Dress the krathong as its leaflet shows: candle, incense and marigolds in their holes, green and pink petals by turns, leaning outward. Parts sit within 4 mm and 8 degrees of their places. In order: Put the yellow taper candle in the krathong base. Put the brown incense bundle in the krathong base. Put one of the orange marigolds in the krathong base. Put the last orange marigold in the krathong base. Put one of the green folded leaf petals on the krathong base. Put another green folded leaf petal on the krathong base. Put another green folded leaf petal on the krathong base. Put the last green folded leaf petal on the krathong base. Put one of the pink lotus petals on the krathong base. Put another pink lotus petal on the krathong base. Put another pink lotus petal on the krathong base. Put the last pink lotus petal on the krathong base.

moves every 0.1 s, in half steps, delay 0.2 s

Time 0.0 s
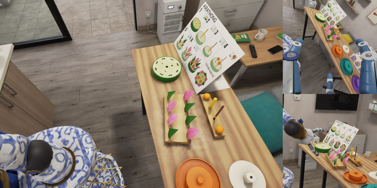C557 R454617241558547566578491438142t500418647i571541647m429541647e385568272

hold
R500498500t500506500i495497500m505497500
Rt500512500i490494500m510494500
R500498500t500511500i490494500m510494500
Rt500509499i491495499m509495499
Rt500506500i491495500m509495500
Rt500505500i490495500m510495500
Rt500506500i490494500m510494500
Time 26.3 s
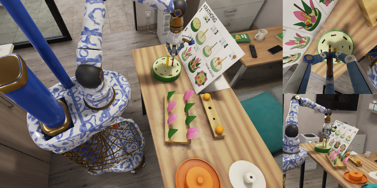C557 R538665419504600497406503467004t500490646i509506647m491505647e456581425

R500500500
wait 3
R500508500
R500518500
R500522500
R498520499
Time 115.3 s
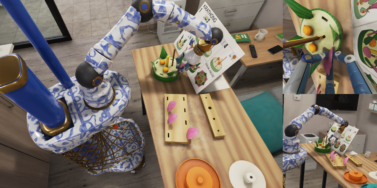C557 R547680406456590508576542451003t500487646i507504645m494504645e498596411

Rt500503498i499498499m501498499
R500498500t500499500i501500500m499500500
Rt500499500i501501500m499500500
R498498499t500499500i502501500m498501500
Rt500498500i503501500m498501500
R500498500t500495500i506503500m493504500
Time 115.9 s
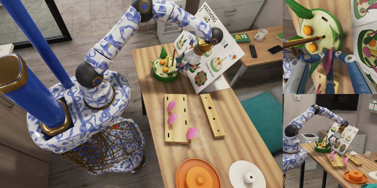C557 R547680406456590508576542451006t500485647i508505645m493505646e498596411

Rt500492500i508504501m490505501
Rt500495500i507504501
Rt500498500i505503501
hold
R503496499m499501500
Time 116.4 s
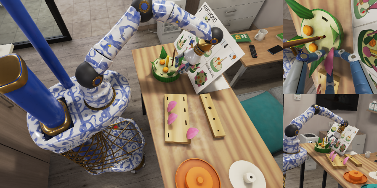C557 R547680406457590508576542451024t500478647i517509646m483510647e498596411

R506490496
R513480491
R520470487
R527456482
R530446475500498500500
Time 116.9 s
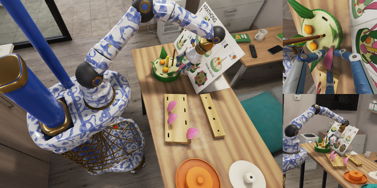C557 R549677405457590508576541451026t500478647i518510647m482511647e499596410

R527436458502494496500e511488474
R524434438501490494500
R518442413499486488500
R516454390498482486500
R513472373498480486500
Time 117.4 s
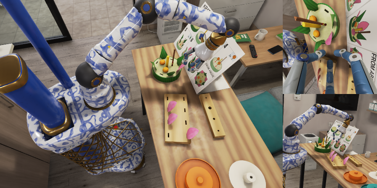C557 R556662394459591506580539455026t500478647i518510647m482511647e502593403

R513488364497478487500e509482460
R510496358495476491500e517492457
R505500358495476496500e522500451
R502500359496478503500e530510443
R502502359496478509500e538522436
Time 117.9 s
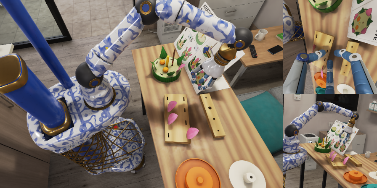C557 R559657360469595498591529470027t500478647i518510647m482511647e503586392

R499514366496478513500e543534434
R496526376497480516500
R495540393497482516500
R495550411497484514500
R495546437497486510500
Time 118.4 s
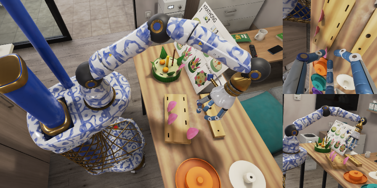C557 R558660325460591490591538487027t500478647i518510647m482511647e513593375

R496532462497492505500
R497516483499496502500
hold
hold
hold
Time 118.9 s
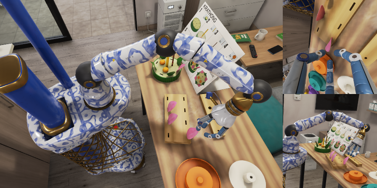C557 R557668313455588486589545494027t500478647i518510647m482511647e518601367

hold
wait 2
R496508500
R489518499498502499500
R483530498498504499500
R476540499
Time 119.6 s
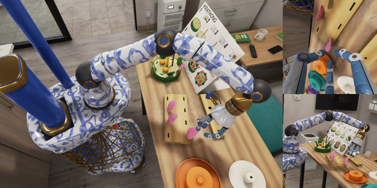C557 R557669313455588486589544494027t500478647i518510647m482511647e518601367

R471544499500502500500
R472540502e498502521
R475532501
R479526503
R486518502
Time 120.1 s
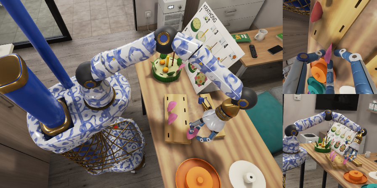C557 R551679313455588486589544492027t500478647i518510647m482511647e518601371

R491512500
R496506500
hold
hold
hold
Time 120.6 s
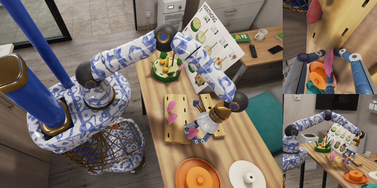C557 R547683313455588486589544492027t500478647i518510647m482511647e518601373

Rt500505500i496498500m504497500
hold
Rt500505500i496498500m505497500
Rt500505500i496497500m505497500
Rt500505500i496498500m505497500
Rt500505500i496497500m505497500
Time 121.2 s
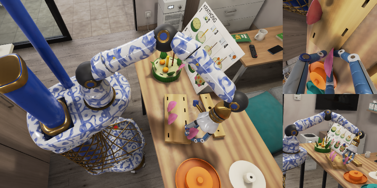C557 R547683313455588486589544492018t500483647i515509647m485508647e518601373

Rt500505500i495498500m505497500
Rt500501500i495497500m501500500
Rt500504498i496498498m505497497
Rt500508495i493495494m510494493
Rt500512493i489492491m514491491
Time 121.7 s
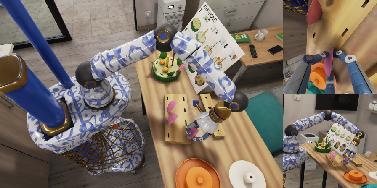C557 R547683313455588486589544492007t500488648i510506648m490506648e518601373

Rm511491493
Rt500511494i492491494
hold
Rm509491493
hold
Ri493490495
R498496499
R498490499m508490494
R500478500
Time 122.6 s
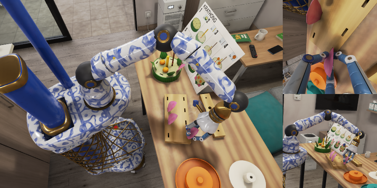C557 R548683313455588486589544492002t500489646i507506645m494505645e518601373

R500466500
R500454504499504497500i494490494
R498446513498508495500
R495446529496518489500
R491454551495534484500t500512494i495490495m507491494e466458537
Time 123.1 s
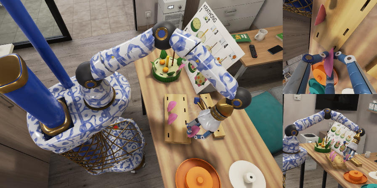C557 R548677313456589486590543491002t500488646i507505645m494504646e516597373

R487460572494550477500e455452551
R483466585494560471500e441444560
R478472594497566470500e432442562
R476476599501568471500e424444561
R472482602503570475500e421450557
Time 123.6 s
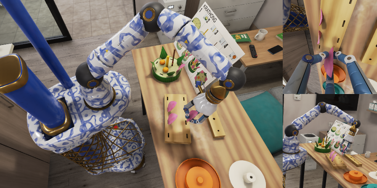C557 R545666328470595494587525459002t500488646i507505645m494504645e505585384

R470488603509572478500i496490496m506490495e418458553
R465494608512574484500
R462498610516574490500
R461502608519572498500e428484543
R460504605520568505500e438492541
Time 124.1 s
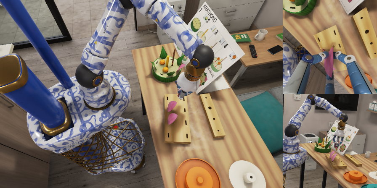C557 R539662355494599510549512413002t500488646i507504645m494504646e484572399

R458506604522566511500e442496536
R456506599524564514500e446498534
R456510590523562516500t500513493i497491495m505490494e452504530
R458514586523556518500e453504528
R464520574519546516500
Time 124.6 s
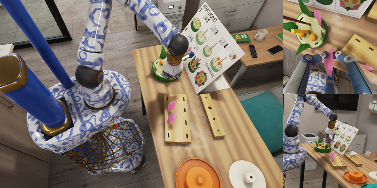C557 R528663384502596529489529405002t500488647i507504645m494504646e466570409

R473528551514534512500
R484528528508520506500
R495524511
R499516502
hold
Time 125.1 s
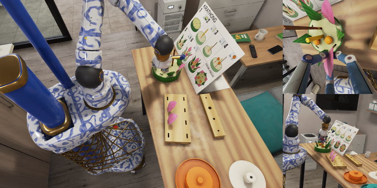C557 R520669400505591541453538421002t500488646i507505645m494504645e458572415

hold
hold
hold
hold
hold
hold
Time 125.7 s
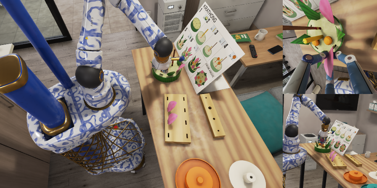C557 R520671401505591541452538421002t500488646i507505645m494504645e460572415

R502502501498500504500
R501506503496502505500
R501510503495502506500
R501514503493502505500
R502516501496502505500t500514493i497491497m504490496
R500518500
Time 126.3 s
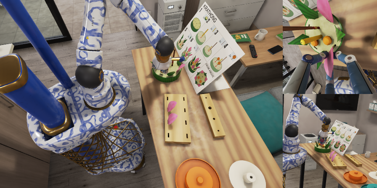C557 R520672401502592539450534420002t500488646i507505645m494504645e460574416

R500514500
R500510500
hold
R500502500
hold
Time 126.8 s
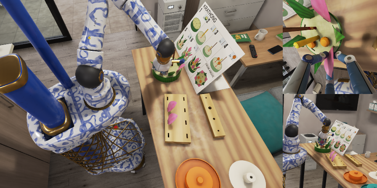C557 R521676401501593537449532420002t500488646i507505645m494504646e462576418

hold
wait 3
R500508500
R500516500
R500522500
R500520500
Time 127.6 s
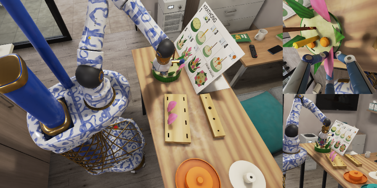C557 R520677401501593537449533420002t500488646i507505645m494504646e463576418

R501512498e507512508
R501504498e503508508
Re500502504
hold
Rt500511494i497495497m504494496
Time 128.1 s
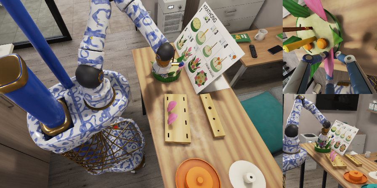C557 R520681401501593537449533420002t500488646i507504645m493504646e465579420

Rt500504498i499498499m501497499
R500498500t500499500i501500500m499500500
Rt500499500i501500500m499500500
R500498500t500498500i502501500m498501500
Rt500498500i503501500m498501500
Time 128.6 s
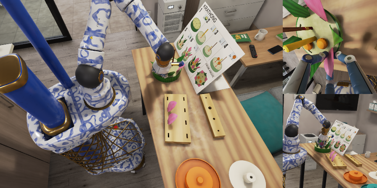C557 R521680401501593537449533420004t500487647i507505645m493505646e465578420

R500498500t500495499i506503500m493504500
Rt500492500i509504501m490505501
Rt500495500
Ri505503501
hold
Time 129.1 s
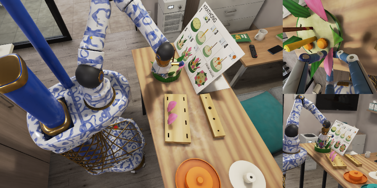C557 R521680401501593537449533420017t500481646i513508646m487508646e465578420

hold
R499496497i501500500
R496490494
R491480487
R487468480
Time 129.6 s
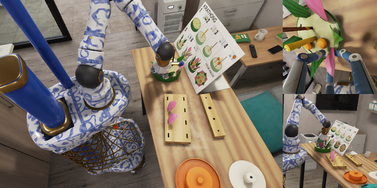C557 R520680401501593537449533420026t500479647i518511647m482510647e465578419

R486456473499502502500
R487446467497504505500
R498440454494514513500e492490489
R510442443489528522500e516504499
R525456430483540530500e552522503
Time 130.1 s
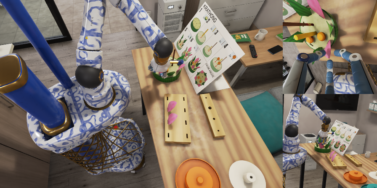C557 R517669394500593536447531421026t500479647i519510647m482510647e460572415

R539472417478550536500e583536503
R545488408475556537500e603550499
R547498405472558535500
R544508406468556533500
R544518406465556530500
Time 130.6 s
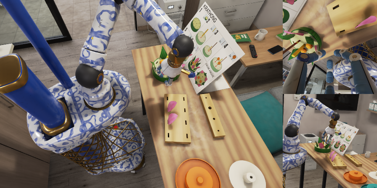C557 R525661373485596523415499448026t500479647i519510647m482510647e475579415

R543528412464554527500
R537534420466552524500
R527528440472538515500e561566481
R518518462482524509500
R509510482490512502500
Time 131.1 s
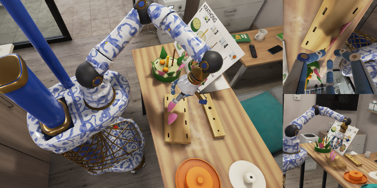C557 R535666350467594506406467498026t500479647i519510647m482510647e500597409

hold
hold
hold
hold
hold
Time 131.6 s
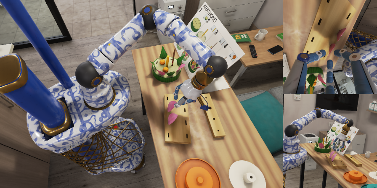C557 R536668347466594503406465508026t500479647i519510647m482510647e505603407

hold
R495506502
R489514504499500502500
R482526505499498502500
R475534506499498502500
R473538505
R474536503
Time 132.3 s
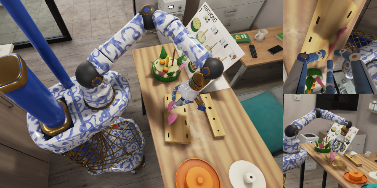C557 R534672348465594502407465507026t500479647i519510647m482510647e505604409

R479532501
R484526501
R490520502
R495514502
hold
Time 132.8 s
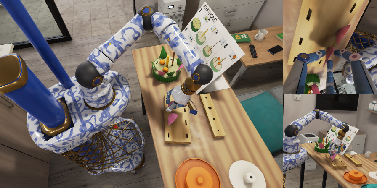C557 R528681348465593502407464507026t500479647i519510647m482510647e503606412

hold
hold
Rt500505500i496498500m505497500
hold
Rt500505500i495498500m505497500
Rt500505500i495498500m506497500
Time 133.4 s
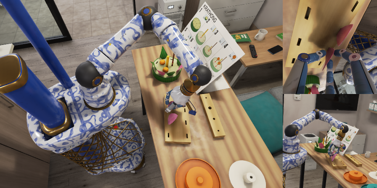C557 R528682348465593502407465507022t500481647i517510647m484509647e503607412

Rt500505500i495497500m505497500
Rt500505500i496497500m506497499
Rt500501500i495497500m506496499
Ri495497499m502498499
Rt500500499i497498499
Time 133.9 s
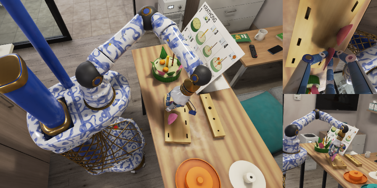C557 R528682348465593502407465507009t500487647i511507647m490507648e503607412

Rt500507497i496497497m506496496
Rt500512495i492494494m511492493
Rt500514493i488492492m515490491
Rm512490492
Ri490492493
Rt500512494i490491493
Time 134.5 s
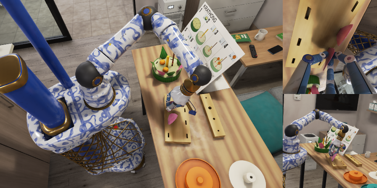C557 R528682348465593502407465507003t500488647i507505646m494505646e503607412

Rm510490492
hold
R498496499
R498490499e499504502
R500480500
R502468501i491491493m509489493
R503452504
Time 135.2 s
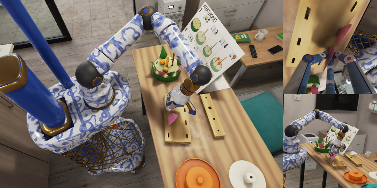C557 R528681348465594502407465507003t500488647i507505646m494505646e503607412

R502440510501496498500
R505428522502490492500
R507418537505484485500
R509410554508478479500e432442525
R511406563507474477500i492491494m509489493e424446527
